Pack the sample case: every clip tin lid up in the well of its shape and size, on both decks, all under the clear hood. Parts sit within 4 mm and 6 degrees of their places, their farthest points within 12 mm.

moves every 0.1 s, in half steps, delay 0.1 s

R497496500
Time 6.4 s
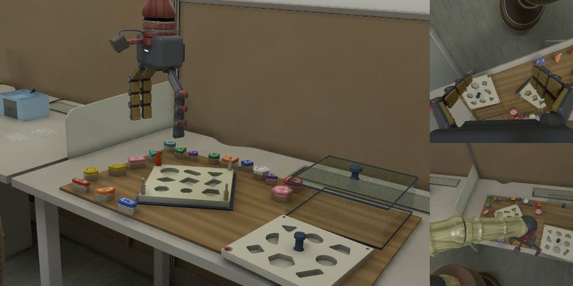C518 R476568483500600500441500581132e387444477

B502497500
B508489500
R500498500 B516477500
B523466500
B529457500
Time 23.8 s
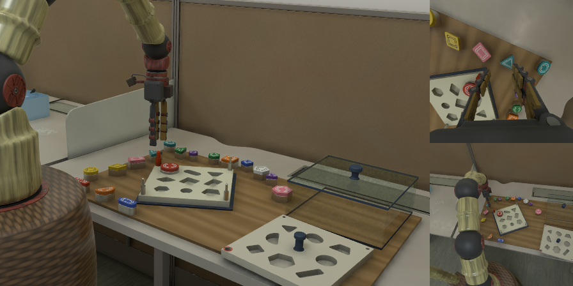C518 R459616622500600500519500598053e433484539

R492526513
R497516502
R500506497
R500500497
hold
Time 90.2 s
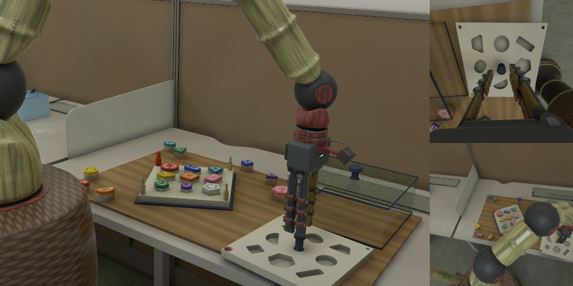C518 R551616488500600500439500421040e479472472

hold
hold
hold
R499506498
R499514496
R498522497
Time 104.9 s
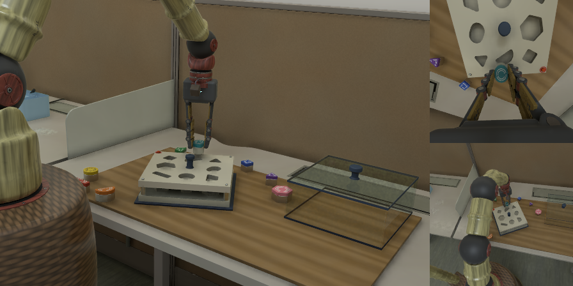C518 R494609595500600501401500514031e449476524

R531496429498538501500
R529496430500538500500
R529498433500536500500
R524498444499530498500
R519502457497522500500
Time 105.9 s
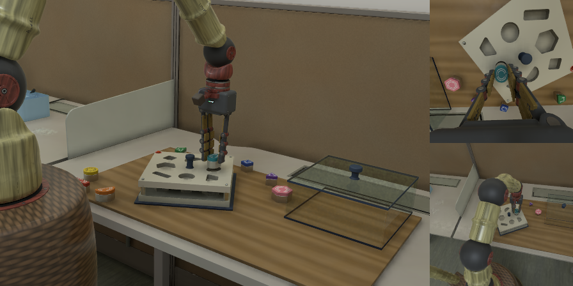C518 R504611572500600500417500556031e454471513

R500500497
R500504497
R498508497
R499508498
R499508498
R500508497
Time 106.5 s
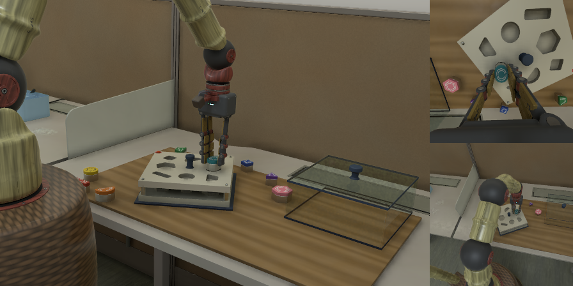C518 R504613572500600500417500556031e455472513

R500506497
R500506497
R499506498500500500510
R498504497500500500509
hold
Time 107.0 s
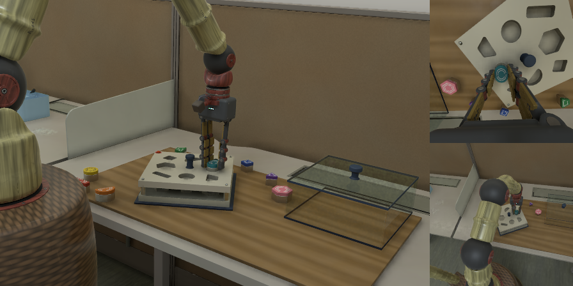C518 R504616572500600500417500556031e456474514

hold
hold
hold
R500498497
hold
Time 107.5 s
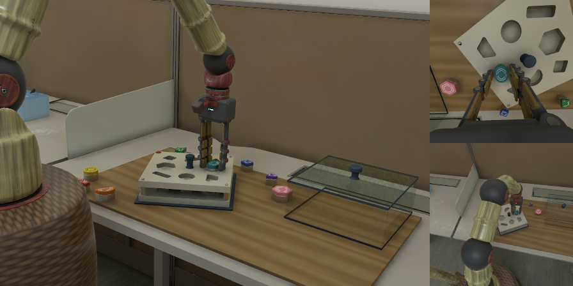C518 R504616572500600500417500556040e456474514

hold
R499496498
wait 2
R500488497
R500478497
R499468498
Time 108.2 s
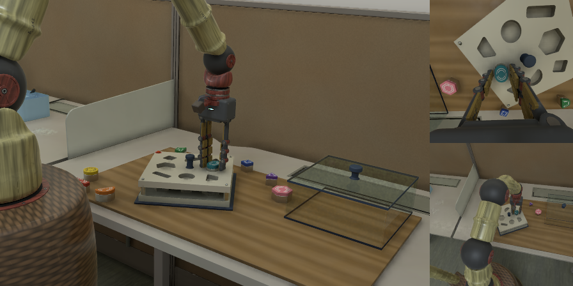C518 R505615572500600500417500556040e456474514

R499466498500500500503
R504472499
R513484501
R533492508
R554496513
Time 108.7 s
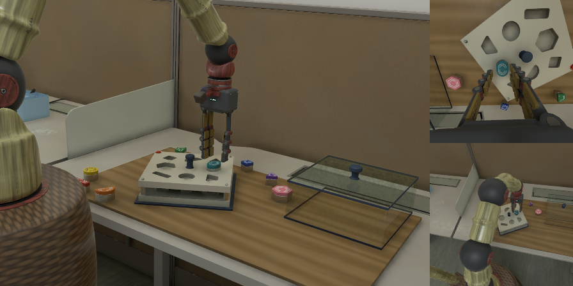C518 R506609573500600500417500556043e455471513

R572498518500502500500
R581498521
R586500525
R586506525502502499500
R583520524
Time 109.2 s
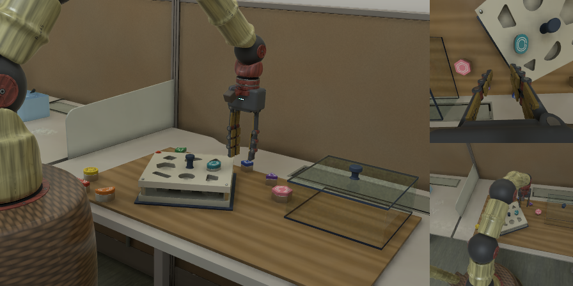C518 R526610579499600500417499556043e465480516

R582532523
R577540522500502497500
R566540517
R541532510
R520520503
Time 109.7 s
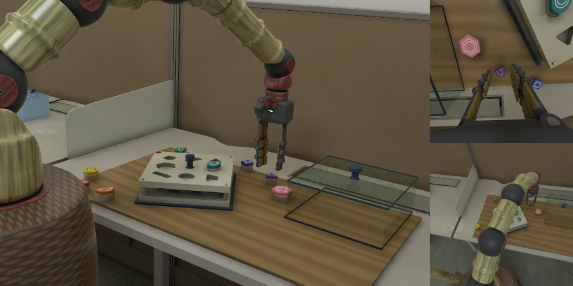C518 R546620585499600499418500558043e477498522

R504508499
hold
hold
R499506498
R500514497
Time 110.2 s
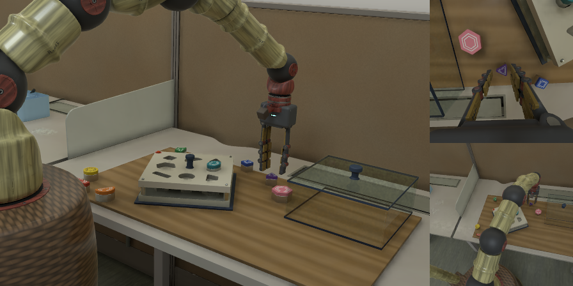C518 R547622586500600500418500558043e479501523

R499520496
R500520497
R499516498
R498510497502500499480
R498504497
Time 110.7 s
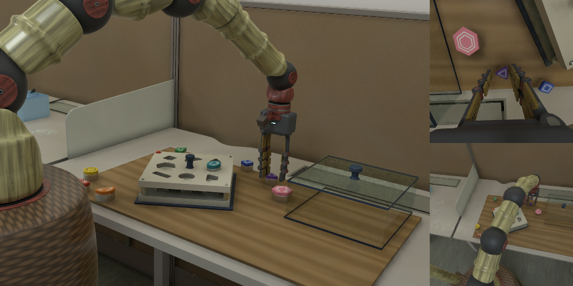C518 R547627586500600500418500558043e480505524

hold
R500498497
hold
hold
R499496498
